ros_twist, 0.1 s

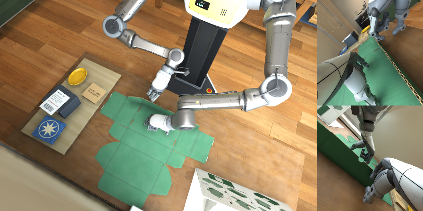R 517 -73 56, 25 -18 -95, 97 -1 25, 13, tips 16 30 122, 18 71 123, 7 47 80, -11 44 71. L 640 2 15, 4 -1 -100, -11 99 -2, 71, tips 9 10 132, 16 -108 135, 6 -47 80, -11 -44 71. Base. Camera 1016 106 989, -45 -13 -88, -44 89 9

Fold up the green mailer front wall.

right_twist: {linear: {x: 0.003, y: -0.011, z: 0.001}, angular: {x: 0.00, y: 0.00, z: 0.00}}
right_gripper: {position: 0.004}
right_thumb: {thumb_x: 0.010, thumb_y: 0.023, thumb_z: -0.010}
right_index: {index_x: 0.010, index_y: -0.027, index_z: -0.012}
right_middle: {middle_x: 0.000, middle_y: 0.000, middle_z: -0.010}
right_ring: {ring_x: 0.000, ring_y: -0.001, ring_z: -0.017}
left_twist: {linear: {x: 0.000, y: 0.000, z: 0.000}, angular: {x: 0.00, y: 0.00, z: 0.00}}
left_gripper: {position: 0.056}
left_thumb: {thumb_x: 0.000, thumb_y: 0.000, thumb_z: 0.000}
left_index: {index_x: 0.000, index_y: 0.000, index_z: 0.000}
left_middle: {middle_x: 0.000, middle_y: 0.000, middle_z: 0.000}
left_ring: {ring_x: 0.000, ring_y: 0.000, ring_z: 0.000}
cmd_vel: {linear: {x: 0.000, y: 0.000}, angular: {z: 0.00}}
